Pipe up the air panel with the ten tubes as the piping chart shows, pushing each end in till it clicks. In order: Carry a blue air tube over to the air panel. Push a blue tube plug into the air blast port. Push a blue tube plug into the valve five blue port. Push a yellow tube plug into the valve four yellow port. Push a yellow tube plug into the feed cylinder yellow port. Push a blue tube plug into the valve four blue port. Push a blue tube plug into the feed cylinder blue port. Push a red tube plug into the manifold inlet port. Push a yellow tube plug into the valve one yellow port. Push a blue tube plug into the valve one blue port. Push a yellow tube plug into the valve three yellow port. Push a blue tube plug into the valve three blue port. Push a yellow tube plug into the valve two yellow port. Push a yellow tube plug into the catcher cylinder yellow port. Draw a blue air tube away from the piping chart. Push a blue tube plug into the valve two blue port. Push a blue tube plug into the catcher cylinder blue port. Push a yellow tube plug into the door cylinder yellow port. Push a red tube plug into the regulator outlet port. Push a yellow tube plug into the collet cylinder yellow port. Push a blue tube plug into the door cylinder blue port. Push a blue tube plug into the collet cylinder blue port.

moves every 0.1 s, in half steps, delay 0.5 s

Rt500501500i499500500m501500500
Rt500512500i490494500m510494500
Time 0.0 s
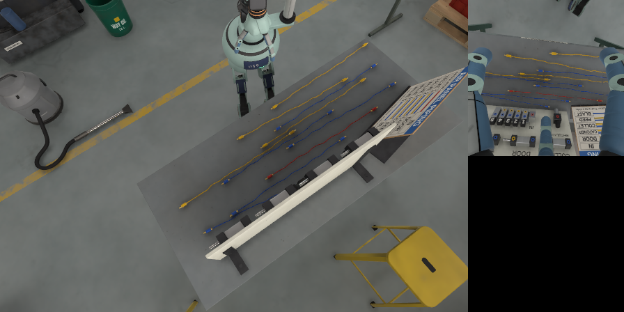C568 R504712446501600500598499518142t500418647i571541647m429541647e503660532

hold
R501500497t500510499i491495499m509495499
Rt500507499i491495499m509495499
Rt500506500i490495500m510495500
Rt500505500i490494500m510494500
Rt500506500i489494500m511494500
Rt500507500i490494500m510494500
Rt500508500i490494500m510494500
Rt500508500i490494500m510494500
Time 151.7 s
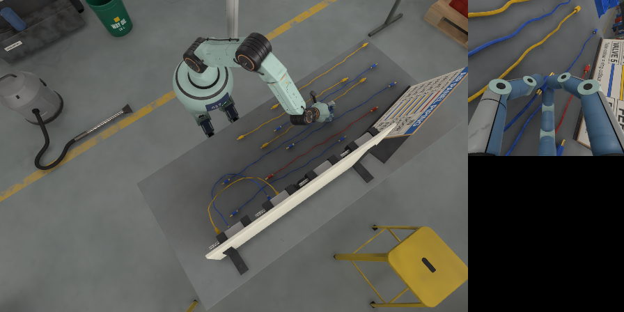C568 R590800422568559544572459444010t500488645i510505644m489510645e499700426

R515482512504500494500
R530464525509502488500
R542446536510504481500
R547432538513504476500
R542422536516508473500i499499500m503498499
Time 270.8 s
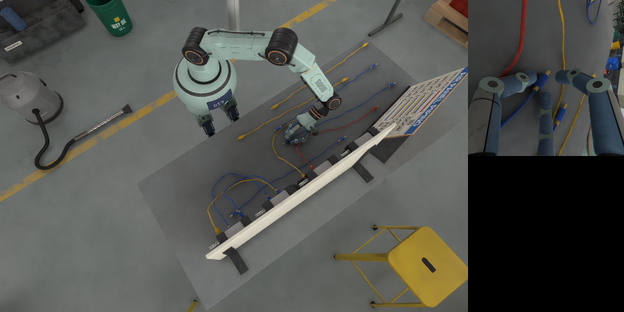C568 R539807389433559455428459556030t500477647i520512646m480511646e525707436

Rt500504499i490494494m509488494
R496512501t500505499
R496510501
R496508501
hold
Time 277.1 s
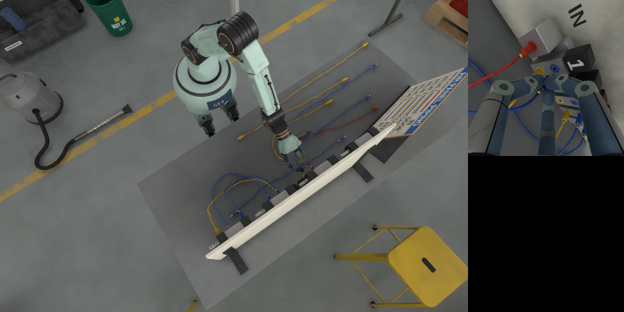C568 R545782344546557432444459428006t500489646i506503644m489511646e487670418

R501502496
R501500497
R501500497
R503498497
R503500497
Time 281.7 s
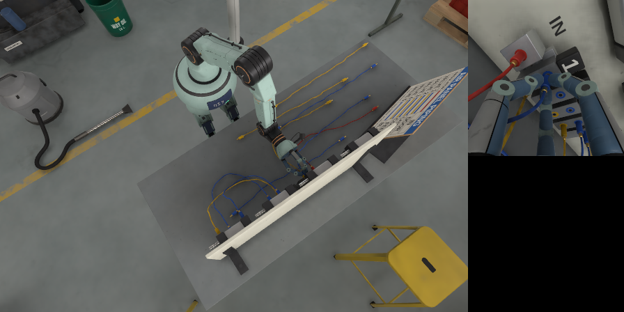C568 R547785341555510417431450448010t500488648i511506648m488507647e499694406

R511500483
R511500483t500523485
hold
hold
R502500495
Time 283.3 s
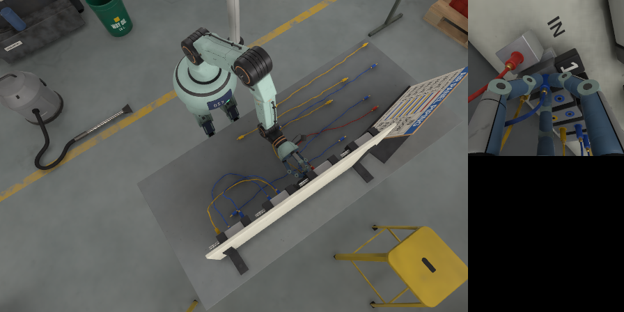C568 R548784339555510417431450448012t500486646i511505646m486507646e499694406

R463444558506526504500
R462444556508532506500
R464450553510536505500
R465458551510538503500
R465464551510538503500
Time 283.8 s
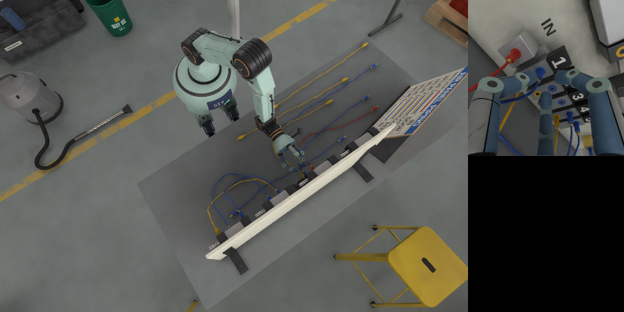C568 R542779347552512415429450450029t500477646i519511646m481511646e498689409

R464470549510536503500
R464476549511536502500
R464482549511538502500
R464488549511538500500
R463492547513538500500
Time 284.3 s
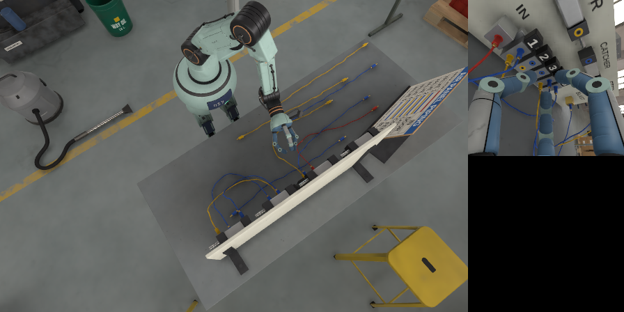C568 R531766361524520405419451468029t500478647i520511646m481511647e498671428

R465498546512538498500
R465502546512538498500
R465508544510536499500
R465514544509536497500
R466522542511536496500
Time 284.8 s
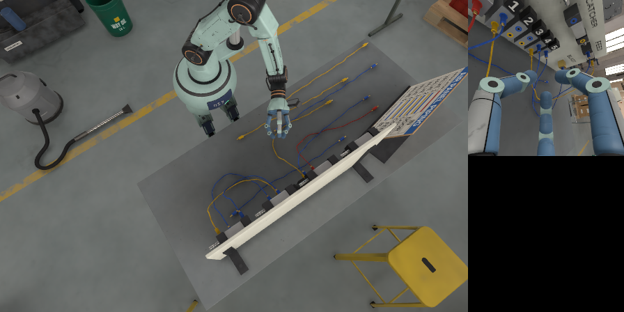C568 R521762375493530405413452491029t500478647i520511646m481511647e495662442

R467528539511538496500
R466534537511538494500
R468540537511536494500
R469548532509536495500
R470554530508536493500
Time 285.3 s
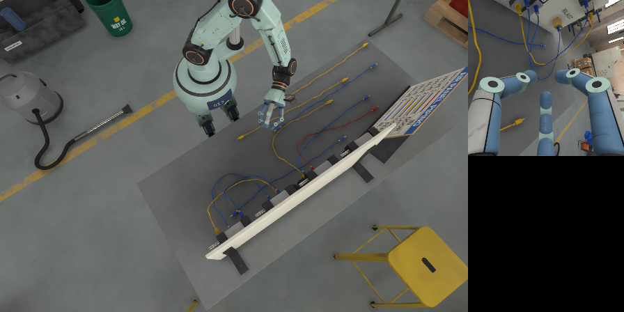C568 R510764387465540416412455515029t500478647i520511646m481511647e496661448

R474562524507536491500
R475570519509534490500
R477574512508532493500
R481574507506530494500
R485564501504520494500
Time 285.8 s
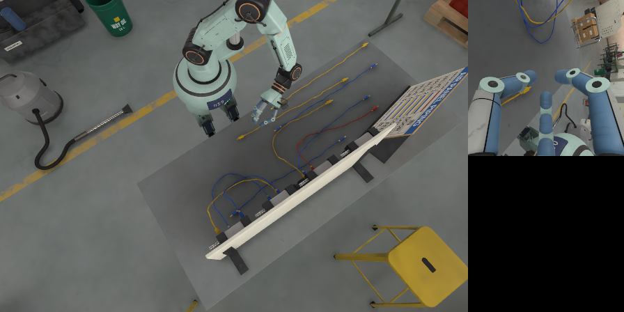C568 R501775398442549435419456540029t500478647i520511646m481511647e501665446

R489546498502510495500
R493524498
hold
hold
hold
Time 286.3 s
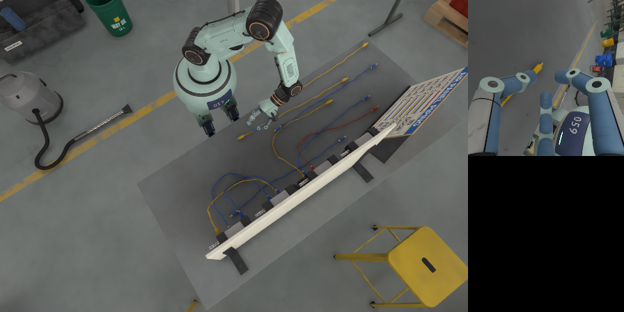C568 R495794402429557458431459560029t500478647i520511646m481511647e509677438

R487504494
R474508486
R464516481
R459526480500498500500
R464534483
R474538488
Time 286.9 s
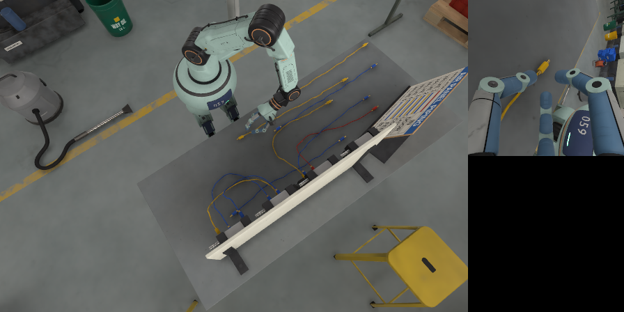C568 R494799402429559460432459561029t500478647i520511646m481511647e511681436

R487534492
R495526498t500506500i495498500m505497500
R498520501t500509501i490495500m509493500
R496518501t500503503i492496500m504493501
R497514499t500495502i497498498m499495499
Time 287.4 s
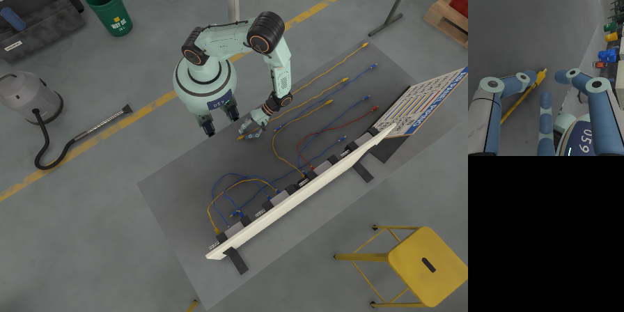C568 R485805397430558460432459561029t500478647i520511646m481511647e510684430

R496514499t500495501i496497496m502491496
Rt500498499i494496495m505489494
Rt500498501
R498510501t500500501i494497497m506489495
R498508501m506489496
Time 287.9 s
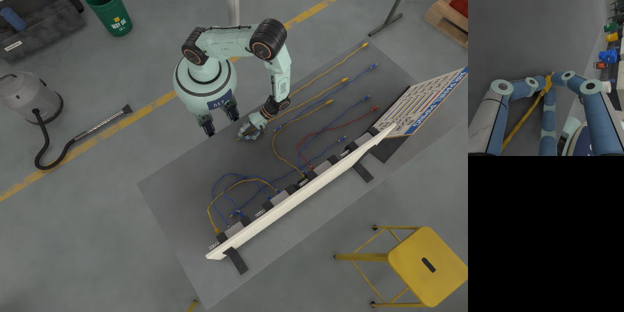C568 R483809396430558459432460561010t500492644i513508647m490513647e512688427

R498506501
hold
hold
R498504501
R498502501
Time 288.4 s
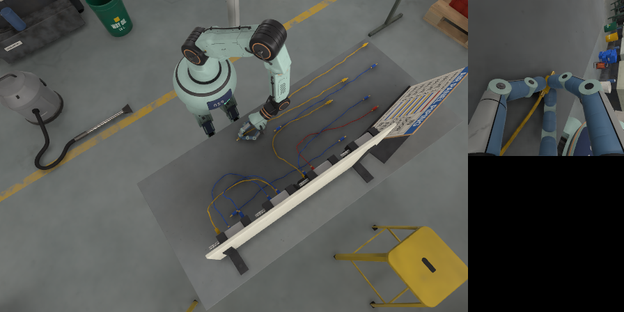C568 R483810396430558459432460561008t500492642i510505643m491513645e512688427

R497496499i496498498
R497488499
R500480500t500504498i499500500m506492495
R503466503t500503499i505502503m502495498
R506456504t500504498
R506454504i500501500
R505456502t500501500i501501501m499496500
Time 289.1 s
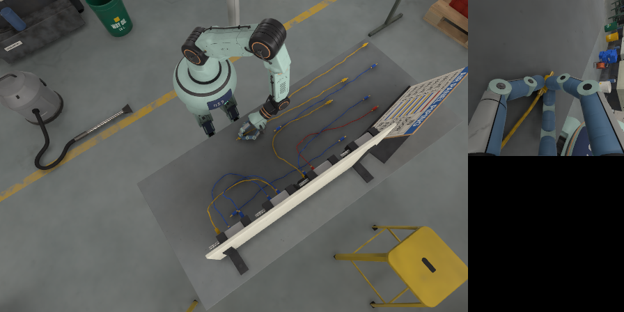C568 R483809396430558459431459560006t500488644i507503642m491511645e511688427

R503472501i500501500
hold
Rt500503499m502497499
hold
R497500497
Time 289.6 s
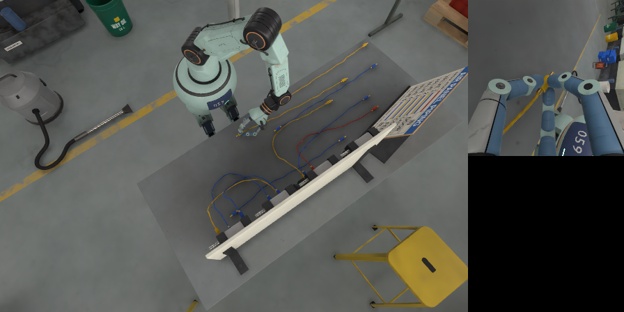C568 R484798397430559459431460560009t500488644i509505644m490510645e507679430

R480496486
R458492472499498503500
R434488457
R421488449499500503500i499499500m503497499
R411492446499500503500
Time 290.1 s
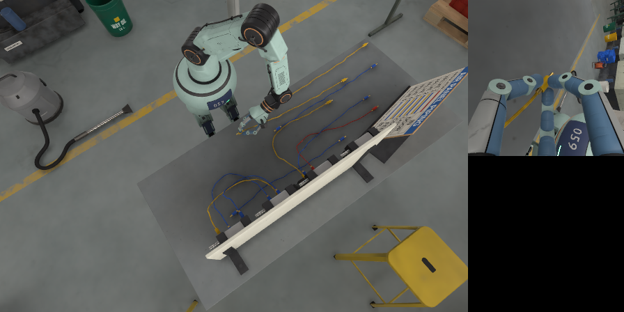C568 R484796397430559460431459560010t500487645i510506644m489510646e505677432

R412496448499498503500t500504498i498499499m505497498
R408500450i497498498m505496497
R405506453498500501500t500506497i496498498m506496497
R404510455t500507497i496498498m506495496
R406508455t500508496i496498498m507494496
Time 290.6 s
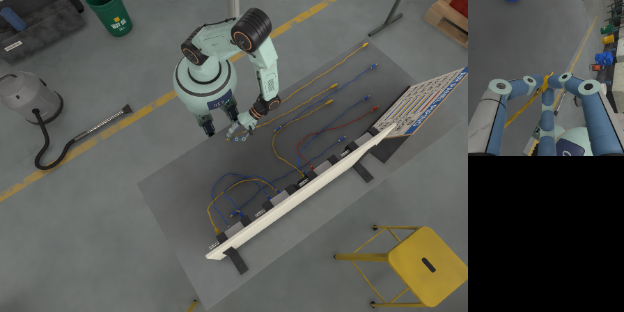C568 R468794387429557459432459560010t500487645i510505644m489510646e498674425

R409498452499496503500
R414486448499492503500
R433462441497486503500i498498499
R457440439496480506500t500507496
R493428445494472506500
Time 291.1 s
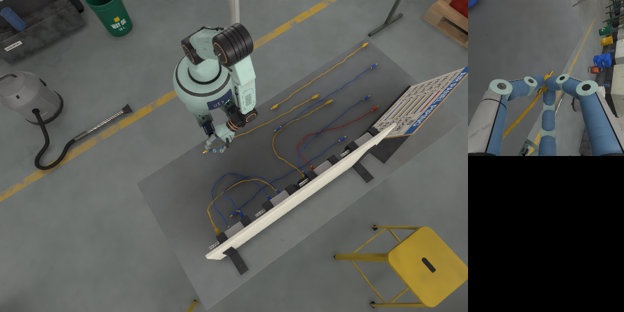C568 R443795374428556459432459561006t500489644i506504643m491511646e483674411

R530424451494468506500
R563440467496468506500t500505497i500498500m505494497
R586458480495468504500t500504498i502499501m503495498
R599472491496470501500t500505498i501498501m504495498
R603482498498470501500t500505498i501499500
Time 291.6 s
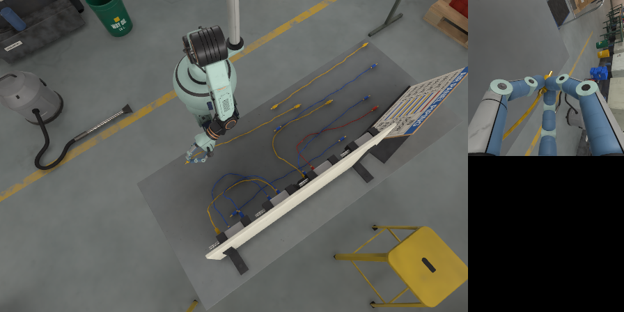C568 R425785358432553449427457553005t500490644i506504643m491512646e465669406

R603488502498468501500t500506497i499499499m505494497
R603492504500464500500t500507496i497498498m506493496
R599496505500464500500m507493496
R591498506502464499500
R584502504502462499500t500507497
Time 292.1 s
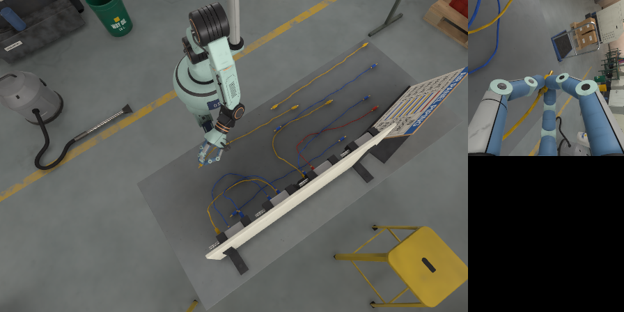C568 R446772351448549430416456532006t500490644i508503644m491512646e467660419

R577506502503462497500i495499498m506492496
R572512500506462498500
R568512499506462498500
R565516498506462498500
R564518494506462498500
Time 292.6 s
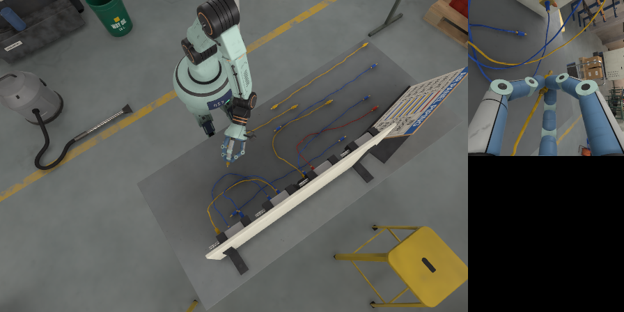C568 R473770352473548417410456503005t500490644i507503643m492512646e474658425

R560520489506462500500
R559524488506462500500
R557528482504464501500i497498498
R556530478504464501500
R556536472504462501500
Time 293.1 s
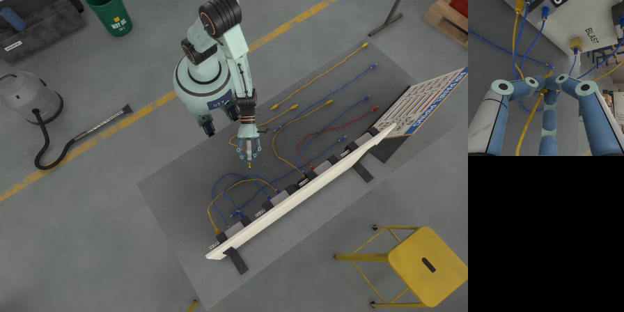C568 R493774352503552415415457471005t500491644i506503643m492512646e475658426

R557538463504462499500
R557540450504470501500
R553540441504478501500t500507496i498498499
R541532443503488501500
R526520455503496501500
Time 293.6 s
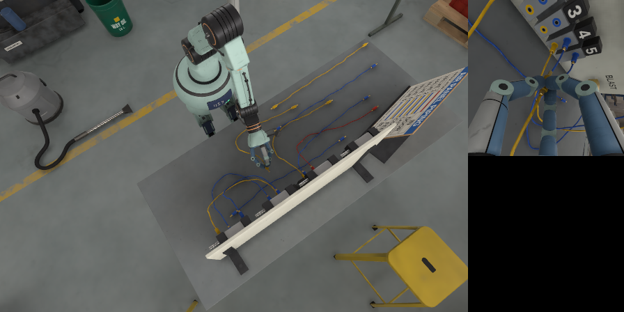C568 R510781347530555423430458442005t500491644i506503643m492512646e476663419

R513510476
R504502492t500505498i500499500m505492497
R499500498t500504498i501499500m503493497
Rt500503498i502499500
Ri498500499m503493498
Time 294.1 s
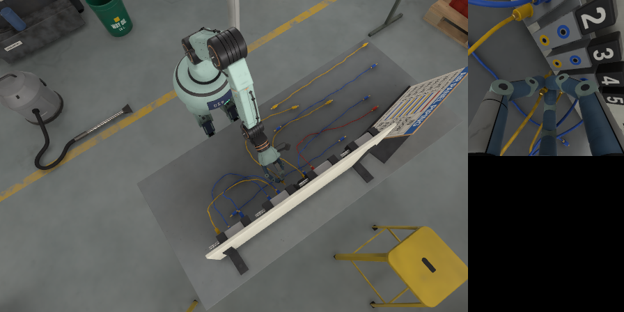C568 R524790334545558432444459428005t500491644i507503643m492513646e479674408

Rt500502499i499501500m501494499
Rt500501500i500502501m500494499
R502502499499504498500t500503499i500501500m502494498
R504504499497510499500i499500500m503494498
R506506498495516498500
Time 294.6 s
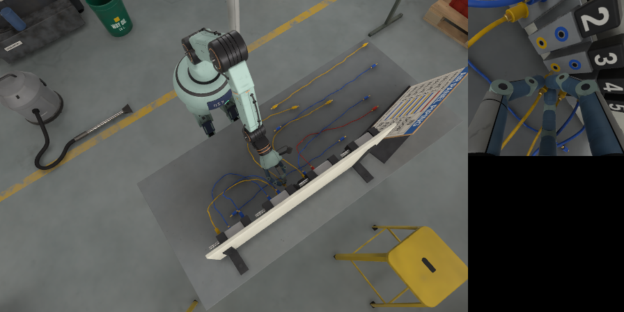C568 R525791332545558432444459428006t500490645i508503644m491512646e479676406

R506506498495518498500m504495498
R504504499495514498500
hold
hold
hold
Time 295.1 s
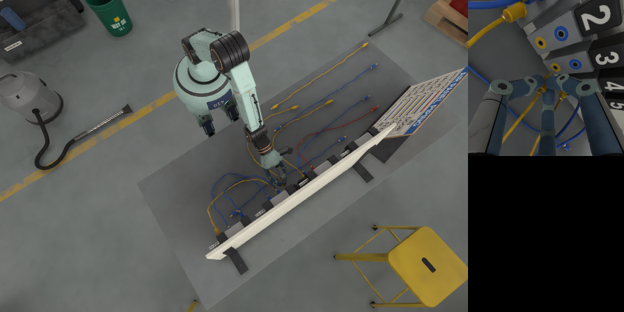C568 R526791332542557430440459431007t500489645i507504644m490511647e481676406

hold
R502496499501494502500
R505494496501490502500
R504496494
R504500492
R502502493
